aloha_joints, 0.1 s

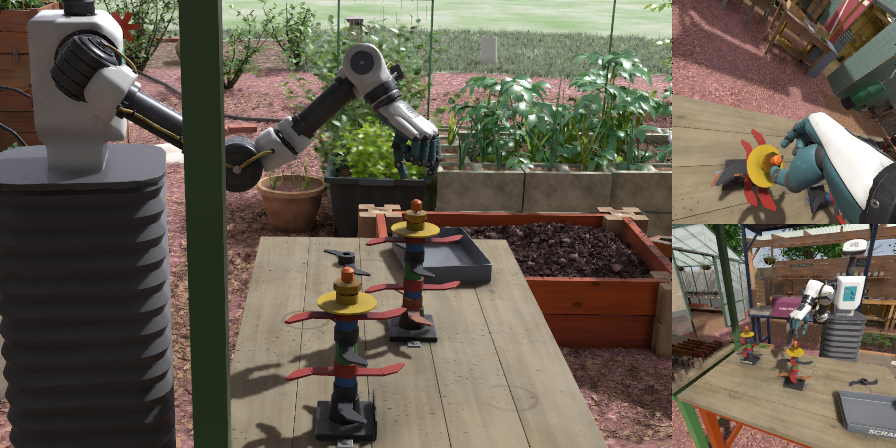R joints 52 7 80 -16 -100 26, 611 -341 305, 0 0 -100, 79 -61 0, 19, tips 15 23 124, 15 71 125, 6 43 75, -9 40 66, -22 39 59. Torso joints 448. Base. Camera 190 -2082 788, 15 94 -31, 99 -15 1
[0.913, 0.115, 1.396, -0.276, -1.742, 0.457, 0.20, 0.015, 0.023, 0.124, 0.015, 0.071, 0.125, 0.006, 0.043, 0.075, -0.009, 0.040, 0.066, -0.022, 0.039, 0.059, 0.448, 0.000, 0.000, 0.000]

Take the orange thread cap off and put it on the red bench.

[0.907, 0.116, 1.396, -0.278, -1.738, 0.461, 0.20, 0.015, 0.022, 0.124, 0.016, 0.070, 0.125, 0.006, 0.043, 0.075, -0.009, 0.040, 0.066, -0.021, 0.039, 0.059, 0.448, 0.000, 0.000, 0.000]
